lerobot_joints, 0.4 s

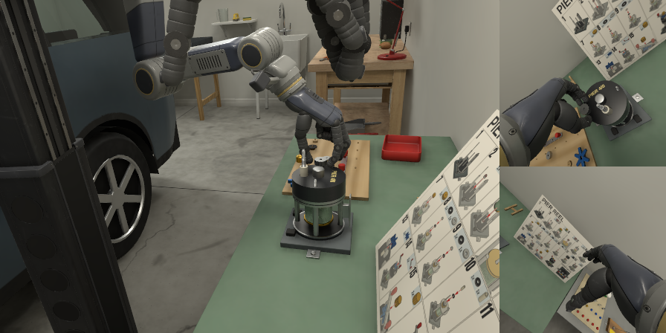R joints 92 49 -53 120 61 -100 1, 369 -393 1248, 0 0 -100, 100 0 0, 96, tips 15 -12 123, 21 106 124, 4 106 125, -13 107 122, -28 104 102. L joints -28 5 -1 93 -10 -63 17, 449 16 993, -1 0 -100, -97 25 1, 28, tips 14 -25 124, 24 -68 126, 7 -69 125, -10 -41 61, -22 -40 56. Torso joints 817. Base. Camera 389 -649 1288, -11 90 -42, 99 8 -8
{"right_j1.pos": 92.4, "right_j2.pos": 49.1, "right_j3.pos": -52.7, "right_j4.pos": 120.4, "right_j5.pos": 60.5, "right_j6.pos": -99.7, "right_j7.pos": 0.8, "right_grip.pos": 100, "right_thumb_x.pos": 14.9, "right_thumb_y.pos": -12.0, "right_thumb_z.pos": 123.1, "right_index_x.pos": 21.1, "right_index_y.pos": 105.6, "right_index_z.pos": 124.2, "right_middle_x.pos": 3.9, "right_middle_y.pos": 106.3, "right_middle_z.pos": 125.3, "right_ring_x.pos": -12.6, "right_ring_y.pos": 106.7, "right_ring_z.pos": 121.6, "right_little_x.pos": -28.2, "right_little_y.pos": 104.3, "right_little_z.pos": 102.2, "left_j1.pos": -28.4, "left_j2.pos": 5.4, "left_j3.pos": -1.3, "left_j4.pos": 93.2, "left_j5.pos": -9.7, "left_j6.pos": -63.1, "left_j7.pos": 16.7, "left_grip.pos": 29, "left_thumb_x.pos": 14.4, "left_thumb_y.pos": -25.2, "left_thumb_z.pos": 124.2, "left_index_x.pos": 23.8, "left_index_y.pos": -68.2, "left_index_z.pos": 125.5, "left_middle_x.pos": 6.8, "left_middle_y.pos": -68.7, "left_middle_z.pos": 125.2, "left_ring_x.pos": -10.1, "left_ring_y.pos": -40.7, "left_ring_z.pos": 61.4, "left_little_x.pos": -21.9, "left_little_y.pos": -40.1, "left_little_z.pos": 56.1, "t1.pos": 816.5, "forward.pos": 0.0, "left.pos": 0.0, "turn_left.pos": 0.0}

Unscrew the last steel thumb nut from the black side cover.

{"right_j1.pos": 92.4, "right_j2.pos": 49.1, "right_j3.pos": -52.7, "right_j4.pos": 120.4, "right_j5.pos": 60.5, "right_j6.pos": -99.6, "right_j7.pos": 0.8, "right_grip.pos": 100, "right_thumb_x.pos": 14.9, "right_thumb_y.pos": -12.0, "right_thumb_z.pos": 123.1, "right_index_x.pos": 21.1, "right_index_y.pos": 105.6, "right_index_z.pos": 124.3, "right_middle_x.pos": 3.9, "right_middle_y.pos": 106.3, "right_middle_z.pos": 125.3, "right_ring_x.pos": -12.6, "right_ring_y.pos": 106.7, "right_ring_z.pos": 121.6, "right_little_x.pos": -28.2, "right_little_y.pos": 104.3, "right_little_z.pos": 102.2, "left_j1.pos": -17.8, "left_j2.pos": 10.4, "left_j3.pos": 2.2, "left_j4.pos": 87.6, "left_j5.pos": 24.2, "left_j6.pos": -69.8, "left_j7.pos": -43.0, "left_grip.pos": 29, "left_thumb_x.pos": 15.4, "left_thumb_y.pos": -25.2, "left_thumb_z.pos": 124.2, "left_index_x.pos": 23.8, "left_index_y.pos": -68.2, "left_index_z.pos": 125.5, "left_middle_x.pos": 6.8, "left_middle_y.pos": -68.0, "left_middle_z.pos": 125.2, "left_ring_x.pos": -10.1, "left_ring_y.pos": -40.7, "left_ring_z.pos": 64.0, "left_little_x.pos": -21.6, "left_little_y.pos": -39.9, "left_little_z.pos": 57.8, "t1.pos": 816.5, "forward.pos": 0.0, "left.pos": 0.0, "turn_left.pos": 0.0}
